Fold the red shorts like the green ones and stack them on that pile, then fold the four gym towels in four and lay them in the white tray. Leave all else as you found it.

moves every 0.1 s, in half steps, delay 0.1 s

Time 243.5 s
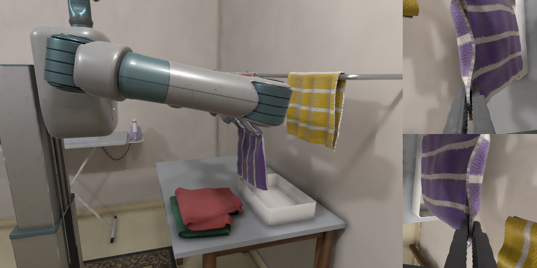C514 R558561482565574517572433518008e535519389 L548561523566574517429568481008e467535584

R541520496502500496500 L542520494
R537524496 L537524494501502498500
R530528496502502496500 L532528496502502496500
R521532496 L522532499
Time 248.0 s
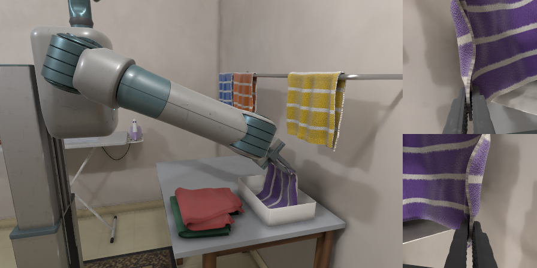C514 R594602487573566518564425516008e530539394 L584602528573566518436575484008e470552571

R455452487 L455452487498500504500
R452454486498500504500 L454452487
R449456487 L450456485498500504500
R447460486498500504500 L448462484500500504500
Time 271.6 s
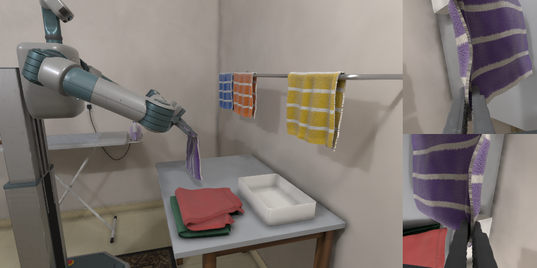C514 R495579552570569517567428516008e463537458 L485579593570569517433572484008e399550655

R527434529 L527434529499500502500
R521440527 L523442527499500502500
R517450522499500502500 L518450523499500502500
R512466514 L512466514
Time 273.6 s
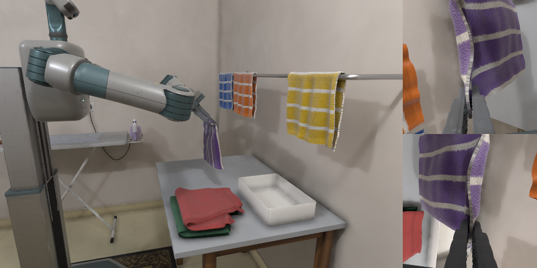C514 R516563543569570516568429517008e483527446 L506563583569571517432571483008e420540639

B530439499
B531438499
B531438499
B530439499
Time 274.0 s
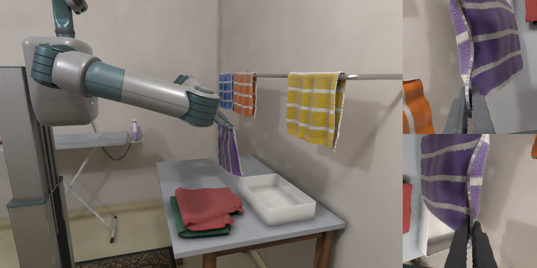C514 R537563518569570516568429517008e501527424 L527563559569570516432571483008e439540617

B529442499
B527446499
B524450499
B521456499
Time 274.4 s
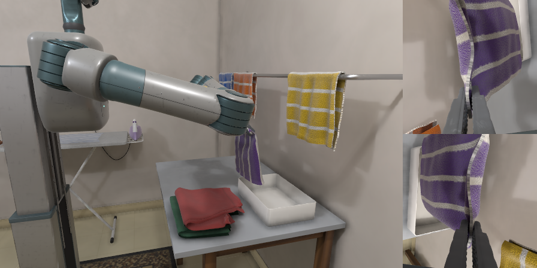C514 R553563498569570516569429516008e520527402 L544563539569571516431571483008e458540596

B518463499
B515471499
B511480499
B506489500
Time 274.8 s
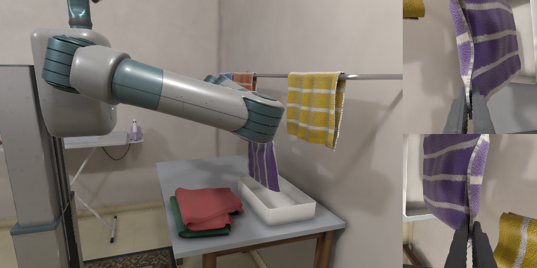C514 R566563482569570516569429516008e531527387 L557563522569571516431571484008e470540581

hold
hold
hold
hold
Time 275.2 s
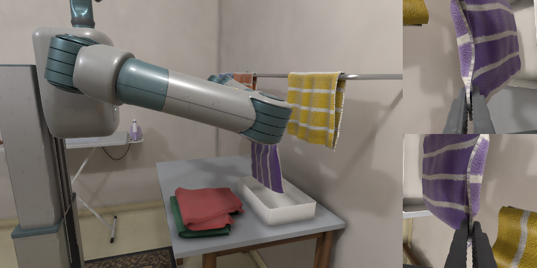C514 R569563479569570516569429516008e533527385 L560563519569571516431571484008e472540579

hold
hold
hold
hold
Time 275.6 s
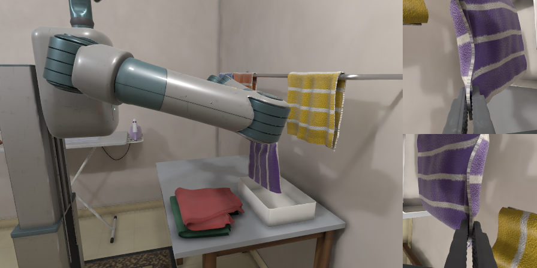C514 R569563479569570516569429516008e533527385 L560563520569571516431571484008e472540579

hold
hold
hold
hold
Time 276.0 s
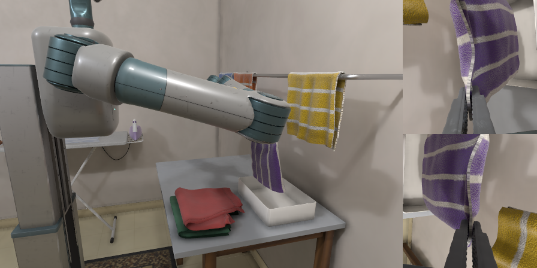C514 R569563479569570516569429516008e533527385 L560563520569570516431571484008e472540579

hold
hold
hold
hold
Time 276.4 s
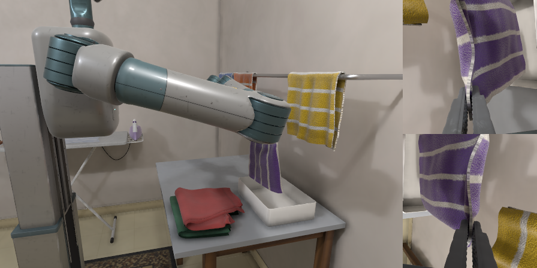C514 R569563479569570516569429516008e533527385 L560563520569571516431571484008e472540579

hold
hold
hold
hold
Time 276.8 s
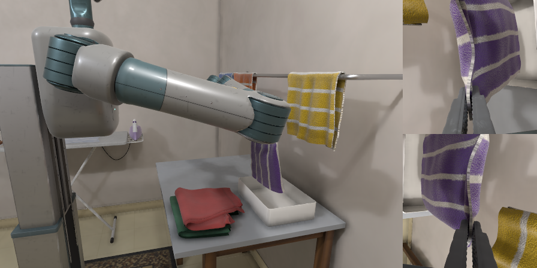C514 R569563479569570516569429516008e533527385 L560563520569571516431571484008e472540579

hold
hold
hold
hold
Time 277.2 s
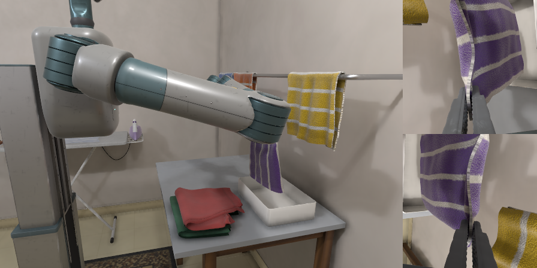C514 R569563479569570516569429516008e533527385 L560563520569571516431571484008e472540579

hold
hold
hold
hold
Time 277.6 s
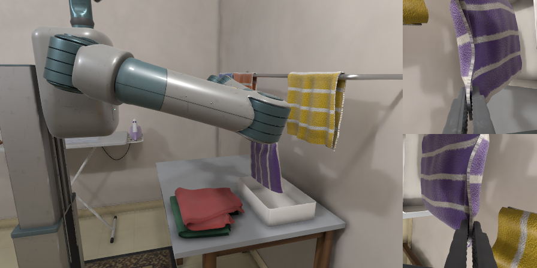C514 R569563479569570516569429516008e533527385 L560563520569571516431571484008e472540579

hold
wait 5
R496510500 L495510502
R492520503 L491518505
R489530506 L488528508
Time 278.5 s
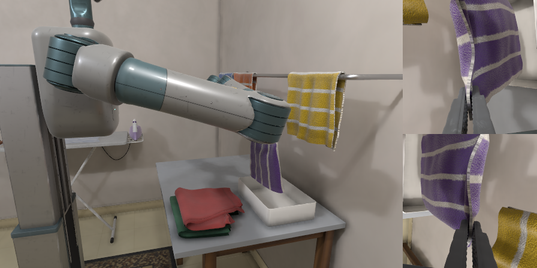C514 R569563479569570516569429516008e533527385 L560563520569571516431571484008e472540579

R488532508 L486532507
R488536508500498500500 L485536509
R488540508 L484540506500498500500
R487544505 L485544504
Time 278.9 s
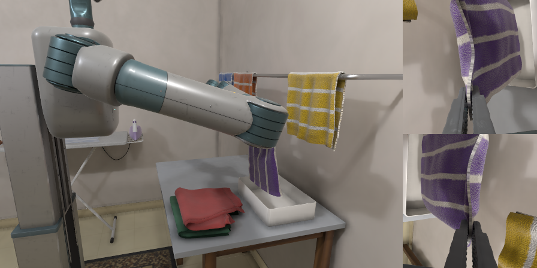C514 R567568480569570516568429516008e532530386 L558568521569571516431571483008e468543581

R488546503 L486546503
R487552501 L487550501
R487554501 L485552500
R486556498499500502500 L486554498
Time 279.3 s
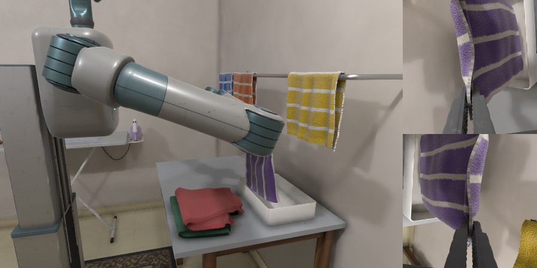C514 R566575481569570517568429517008e531535387 L556575522569570517432571483008e465547581

R486556498 L487556499
R490556498 L492558499
R496556500 L496558500
R510554502 L510554502
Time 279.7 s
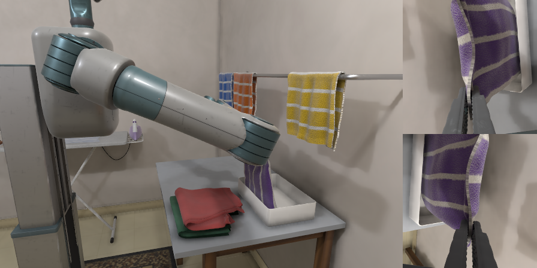C514 R564584482569571516569429517008e529541387 L554584522569570517432571483008e461552581

R524554506e495512502 L524552506
R534552508501500498500e497510503 L535550509501500498500
R542548509502498496500e496510505 L539548510502500496500
R544542510502498494500e495510507 L542542509502500494500
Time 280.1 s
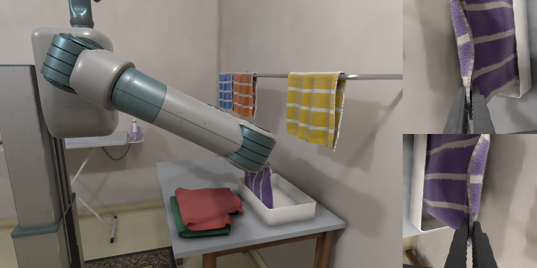C514 R567594483569571516568429517008e527544387 L557594523569570517432571483008e460555580

R545534511502500494500e496508509 L545534511503500493500
R550524511502500494500e499504513 L550524511
R554518512503500493500e500500515 L554518512501500494500
R557512514 L557512514501500492500
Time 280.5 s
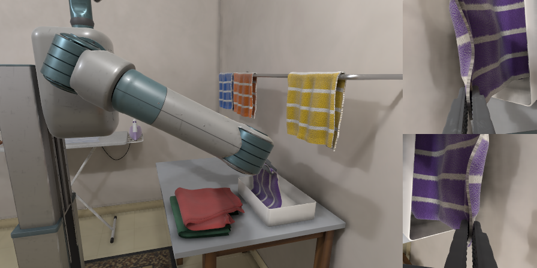C514 R574600484571568517566427516008e526546389 L564600525571568518434573484008e461557577

R559510514503500493500 L559510514
R557508514501500494500 L559508514503502493500
R557506514501500492500 L556504516503500493500
R557504514 L555504513501500492500
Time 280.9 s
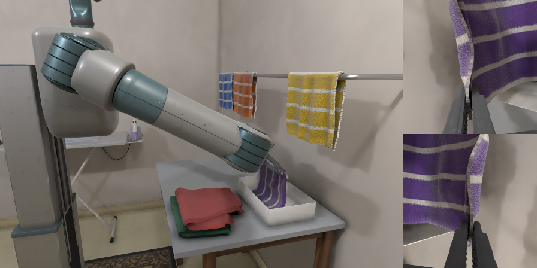C514 R584602487573566518564424515008e526546391 L574602528573565518436576484008e464557574

R555502513503500493500 L555502513501500494500
R551502513 L551502513501500494500
R544504510502500494500 L545504511502500494500
R536508507 L536508507e522492485
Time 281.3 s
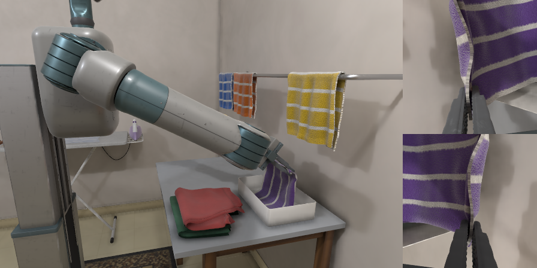C514 R595603490576562518561422515008e526546395 L586603530576562519440578485008e467557571

R528514506 L527514507501500498500
R520524504500500500500e500498520 L520522504499500502500
R514530504499500502500 L514532504
R510536502 L511534500
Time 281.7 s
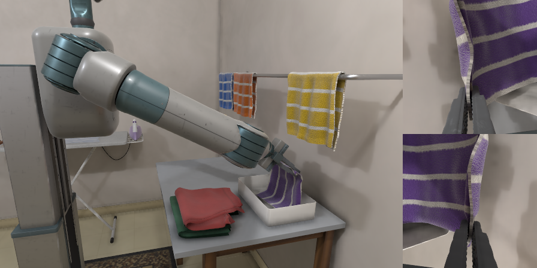C514 R601605491577562519560421514008e526546398 L591605532577561519440579485008e470556568

R507534499498500504500 L506534501499500502500
R503524499 L503524499
hold
hold
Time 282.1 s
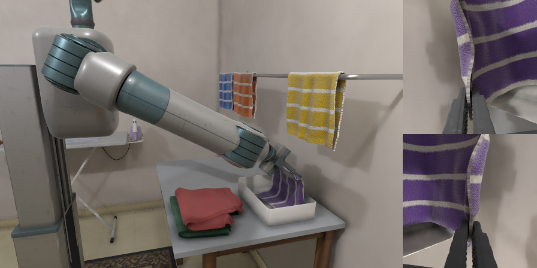C514 R603611491576563518561422515008e525547401 L593610532576562519439578485008e471558566

hold
L498500499
R498500499501500498500
L496498498
R491490496 L491488496
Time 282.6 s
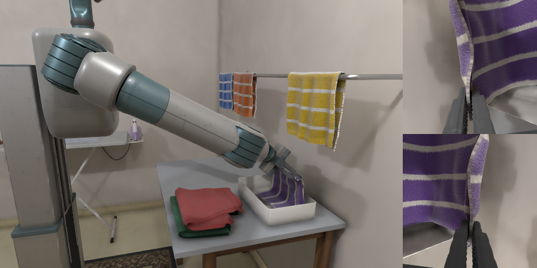C514 R603611491575563518561423515008e525548401 L593611532576563518439578485008e471558566

R483476493 L483476493502500501500
R476462490 L475464492
R470456489 L470456489
R464452489 L463452491499500502500
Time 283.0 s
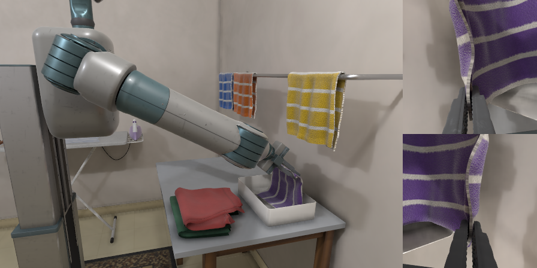C514 R601607491576563518561422515008e526547399 L591607531575563519439578485008e471557567

R458450486501500503500 L459448489498500504500
R454446487500500504500 L454446487498500506500
R450446485499500506500e516466478 L450444485499500506500
R445446485497500507500 L444448483499500506500
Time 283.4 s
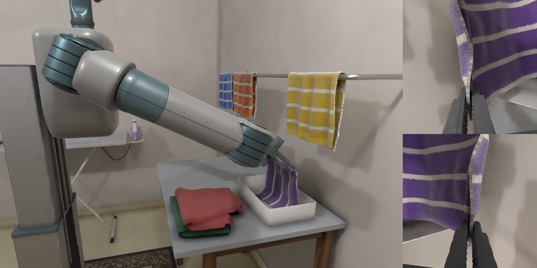C514 R594598489575564519562423515008e527544394 L584598530574565518437576485008e469554572

R439450485497500507500 L439450485499500506500e495472526
R435454483497500507500 L435456483499500508500
R432460482 L434460482
R432470482499500506500 L432470482499500506500
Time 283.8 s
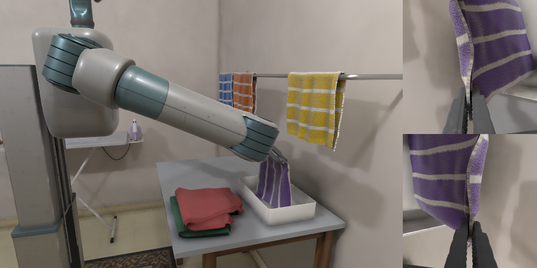C514 R585591487572567518565425516008e529539390 L575591527572567518435574484008e467551576

R433482480499500506500 L434480482498500506500
R436492481 L435492483498500506500
R440502483498500504500 L440500483
R445506485498500504500 L446506483500500504500
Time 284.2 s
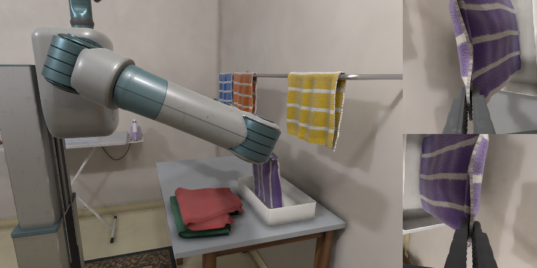C514 R574586484570569518567427516008e529539387 L564586525570569517433572484008e464550580

R454508487 L454508487
R469506491 L469506491
hold
R494502498499500502500
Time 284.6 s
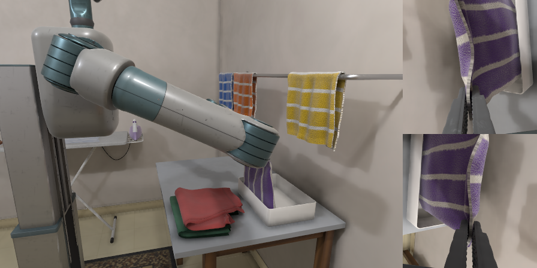C514 R565587482569570518568428517008e528541386 L555587523569571517431571484008e462551581

hold
R496510498 L496510498
R494520498 L494520498
R499528497e497504501 L498528499
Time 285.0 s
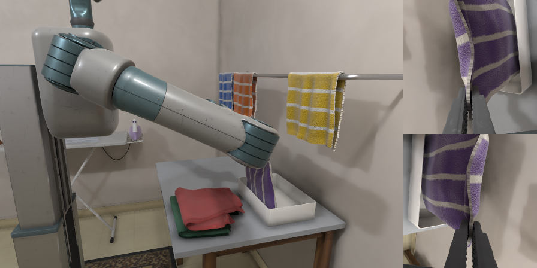C514 R565588482569570517568429517008e528541386 L555588523569571517431571484008e462552581

R504532500e498504504 L504532500
R514534502 L514534502
R522536505500500500500 L524536506
R530538506501500498500 L529536508501500498500
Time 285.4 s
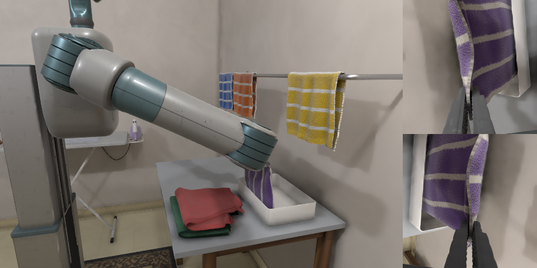C514 R567593482569570517568429517008e528543386 L557593523569571517431571484008e461554580

R532538507502500496500 L532536507500500496500
R535534509502500494500 L534534506501500494500
R537528509502500494500 L538528508501500492500
R544522510501500492500 L544522510503500493500
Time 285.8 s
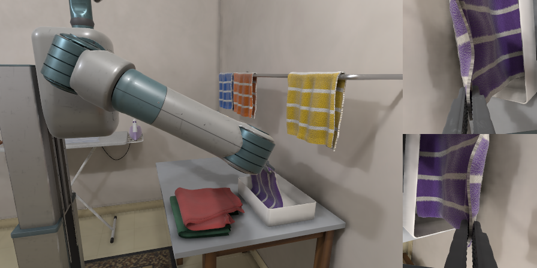C514 R573599484571569518567427516008e527545387 L563599524570569517433572484008e461556578

R550518511501500492500 L549518512503500493500
R554514512501500492500 L553514514501500492500e521494487
R555510513503500493500 L555510513501500492500
R555506513 L555508513
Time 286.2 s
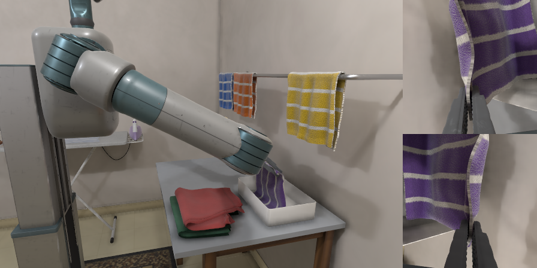C514 R581603486574565518563424516008e526547389 L571602527573566518436575485008e462557576

R554506512502500494500e504490521 L554506512502500494500
R552506511502500494500e504490521 L551506513502500494500
R547508512502500494500e503492523 L547506512501500494500
R539512510 L541510511
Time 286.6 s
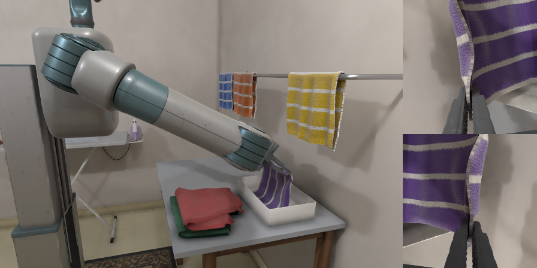C514 R591604488576563519561422515008e526546393 L581604529575563519438577485008e466556573

R532516507 L533516510
R526524505 L525524507
R521530502500500500500 L521530502502502501500
R516534503 L514534502
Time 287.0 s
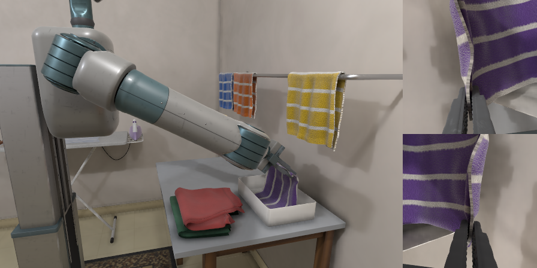C514 R597607490576562519560422514008e526546396 L587607530576562519439578485008e468557570

R512532503499500502500 L513532501499500502500
L506522501
hold
R499502497 L498502499
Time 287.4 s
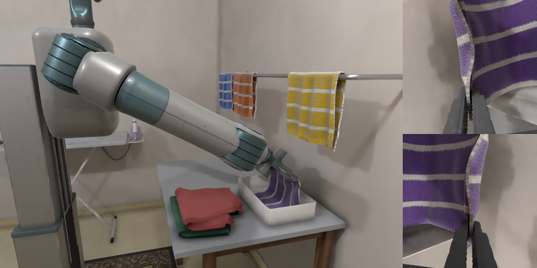C514 R599611490575563519561422515008e525548398 L589611531575563518438577485008e470558567

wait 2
R499502497501500498500
hold
R504506500500500500500 L504506502
R510512502499500502500 L510512502501500503500
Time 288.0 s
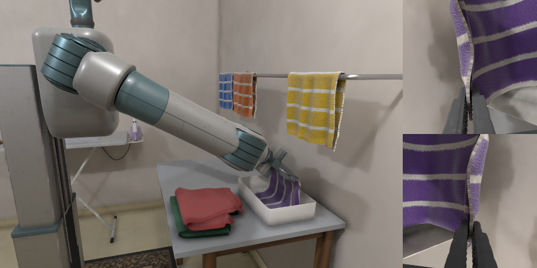C514 R599612490576563519561422515008e525548398 L589612531575563518438577485008e470558567

R514518504498500504500 L514520504
R514524504498500504500 L516524503498500504500
R512528503498500506500 L512530503498500506500
R510532502498500506500 L509532499498500506500
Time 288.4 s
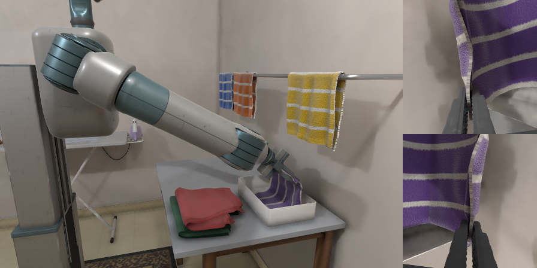C514 R602614491575564518562423515008e525549401 L592614532574564519437576485008e471558566

R504536500497500507500 L504536500499502508500
R498542499498500510500 L498540499498500510500
R494544498497500512500 L496542498497500512500
R493546497496500514500 L493544497496500514500
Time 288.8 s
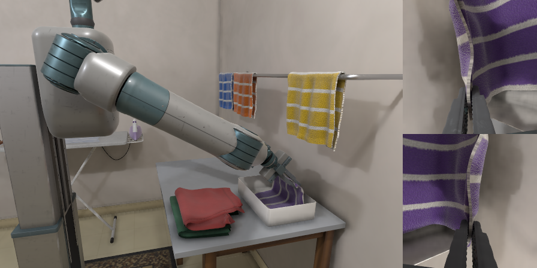C514 R603620491572567517565426516008e524550404 L593620532571568517434573484008e473558563

R485544494496500515500 L485544496496500515500
R477542492497500518500e500496515 L476542494497500518500
R469540491497500518500 L469540491497500518500
R465538489497500518500 L465540489497500518500
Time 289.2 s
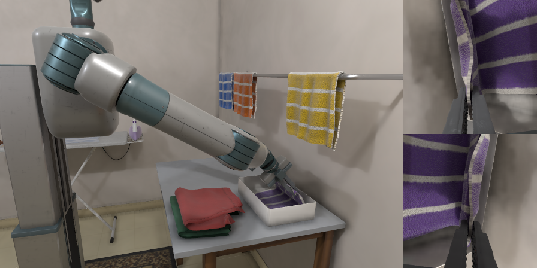C514 R601628491566574516571432518008e523551407 L591628532565574516428567482008e474559561

R464538489495500517500 L464538489496500515500
R465538489496500515500 L465538489496500514500
R466536492496500514500 L465536489497500512500
R467534490496500514500 L467534490497500512500
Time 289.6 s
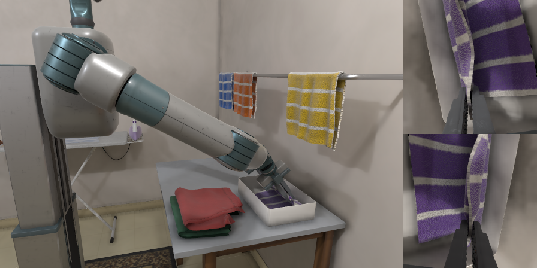C514 R596633489559579514577439519008e522552407 L586633530559580514422560481008e474560560

R467530490497500512500 L469530491498500510500
R470528489 L471526492499500508500
R472526490498500506500 L473524493497500507500
R473524491498500506500 L473522493498500506500
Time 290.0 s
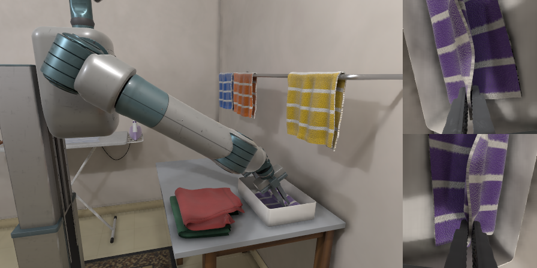C514 R591639488554583513581445520008e521554407 L581639529553583513419555481008e473561560

R476520494 L475520493e499500502
R478516495500500504500 L479518493498500504500
R485512496 L486512496
hold
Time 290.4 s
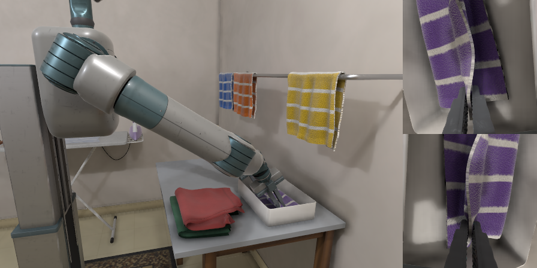C514 R587643487551585512582447520008e520556406 L577643528551585512417552480008e471562560

R496502498499500502500 L496502498
hold
R498500499
hold
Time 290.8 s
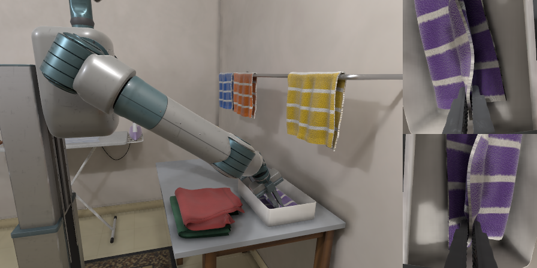C514 R586644487551585512583448520008e520556406 L576644528550586512417552480008e471562561

hold
hold
L499500497
R497500497
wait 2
R499502497
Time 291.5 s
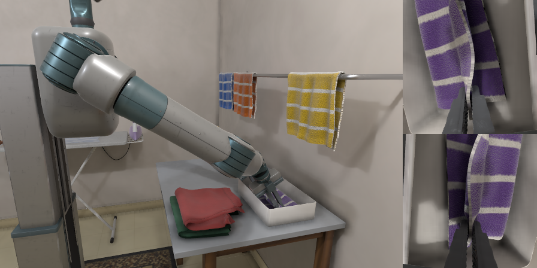C514 R586644487551585512583448520008e520556406 L576644528550586512417552480008e471562560

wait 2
R498502495501500498500 L499502493501500498500
R498502490502500496500 L498502488502500494500
R500504485502500494500 L498504484503500493500
R500502485502500494500 L500502485503500493500
